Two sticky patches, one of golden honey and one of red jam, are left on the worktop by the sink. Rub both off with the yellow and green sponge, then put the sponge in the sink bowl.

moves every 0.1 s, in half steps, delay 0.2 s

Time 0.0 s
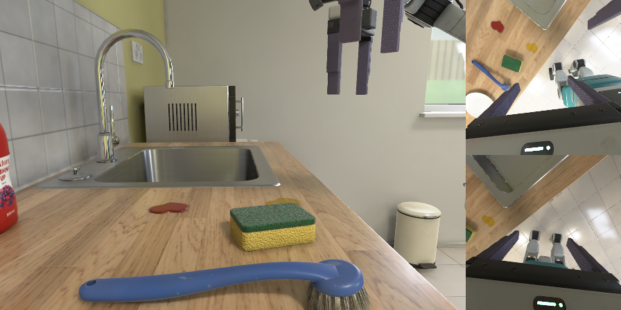C510 R564496429500600500570501571128e627441469 L548481366500600500571500571128e562432295

hold
L498500499
L491502495502494501500
L480506486502486501500
L469510477504478501500
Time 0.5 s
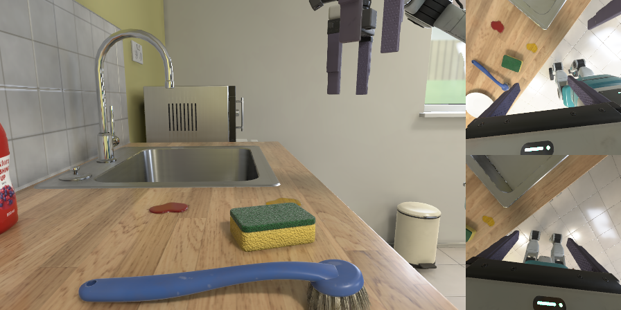C510 R564496429500600500570501571128e627441469 L548481366500600500570500571128e562433294

L459514471506472502500
L450522464506464502500
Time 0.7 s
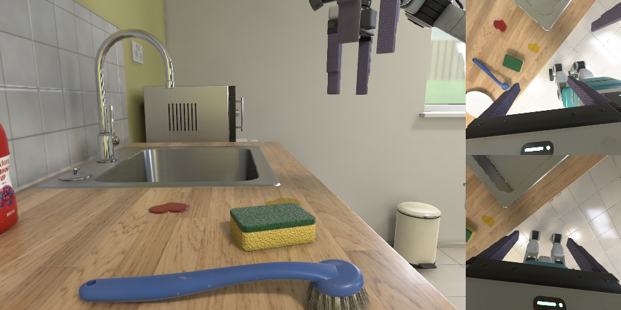C510 R564496429500600499570501571128e627441469 L546481365499600501567500574128e562433293

L445532460506460499500
L442540457504456498500
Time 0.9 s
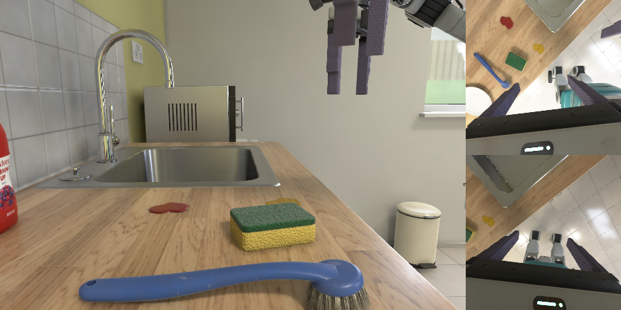C510 R564496429500600499570501571128e627441469 L542483362499600503559498581128e561437290

L442548455504454498500e487556469
L445558457503454497500e481566469
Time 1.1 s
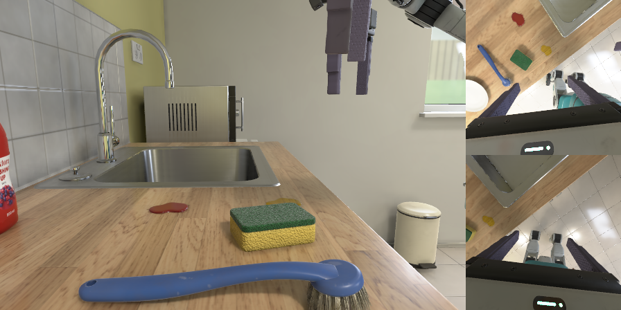C510 R564496429500600499570501571128e627441469 L534487356499600506542495591128e559445284

L448566462501456496500e475568477
L453570469498460496500e473568483
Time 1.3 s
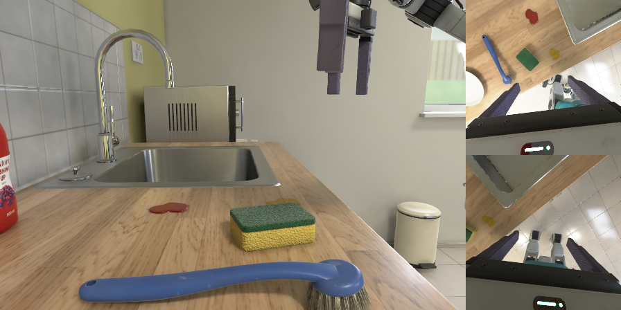C510 R564496429500600499570501571128e627441469 L528493351499600508525493596128e557453281

L458570479495462496500e469564490
L465570486494466498500e470554499
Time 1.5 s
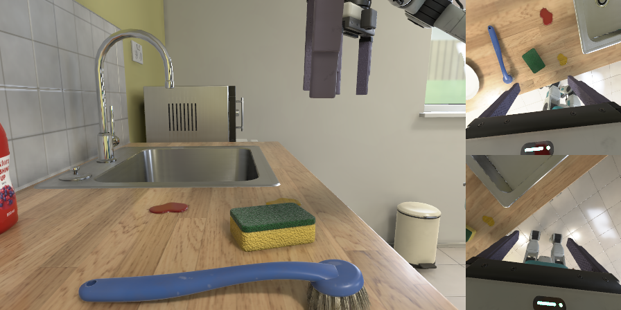C510 R564496429500600499570501571128e627441469 L522500348500600508509492599128e554460279

L469566493494472498500e469552503
L476558498493476499500e469548506
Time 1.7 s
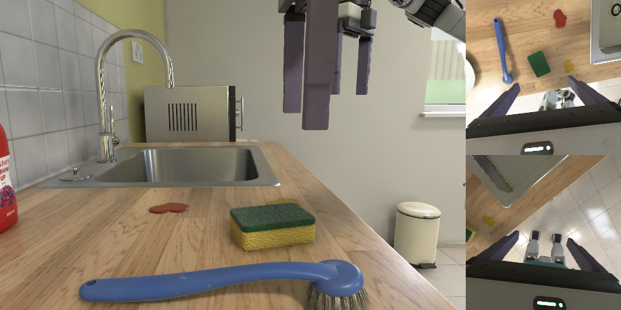C510 R564496429500600499570501571128e627441469 L518508346501600507495493600128e551466278

L479548503493480502500e471540510
L485540506493486502500e477532509
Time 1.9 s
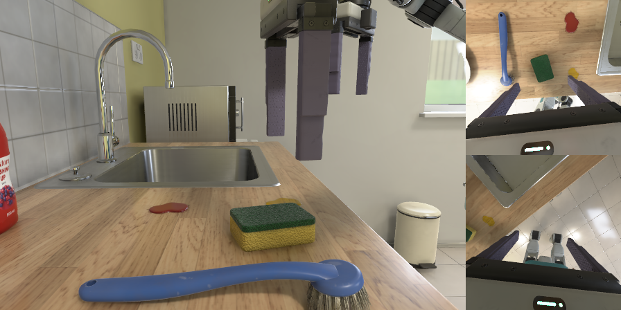C510 R564496429500600499570501571128e627441469 L516514345501600505487495599128e549469279

L489530504494490501500e482522509
L492520504497494500500e488512508
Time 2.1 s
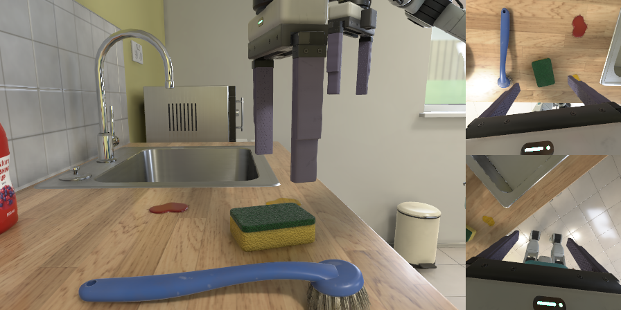C510 R564496429500600500570501571128e627441469 L513520346500600502478498597128e545475280

L495510503499496502500e495504503
Le498506499
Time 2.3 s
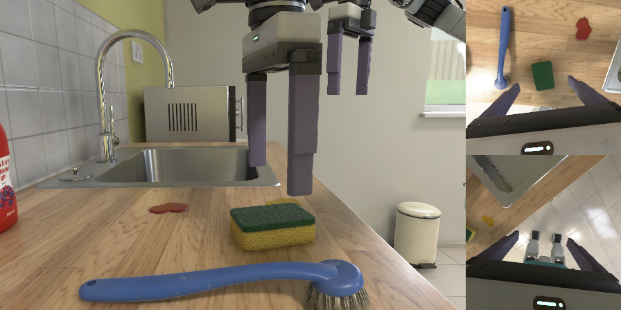C510 R564496429500600499571501571128e627441469 L512523346501600500475500597128e543477281

hold
hold
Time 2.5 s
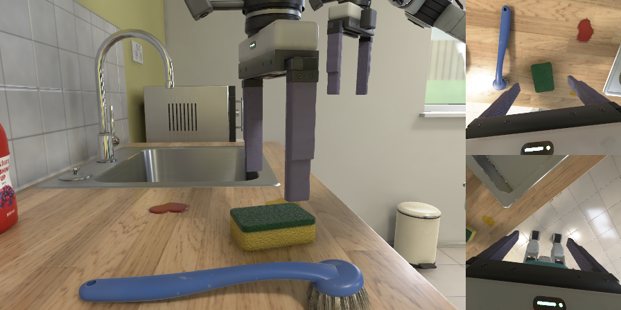C510 R564496429500600500570501571128e627441469 L511524346500600500473500596128e543477281

L501512498500500500466
L501528498
